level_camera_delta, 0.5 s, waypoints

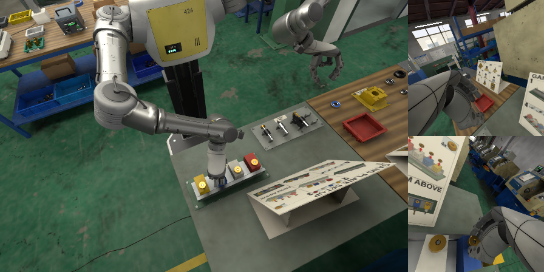R 1 773 302, 1 100 0, -15 0 -99, 21, tips 15 31 134, 26 68 135, 6 68 135, -11 45 63. L 391 521 564, 25 93 -28, -97 24 -7, 33, tips 15 -26 134, 26 -75 135, 7 -75 135, -11 -43 71. Base. Camera 880, -7 84 54, 100 9 0

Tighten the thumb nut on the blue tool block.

R500500499500626500485t501516496i499493498m500493497r500502497 L500500500500500500501t500500500i500500500r500500500 B500500500
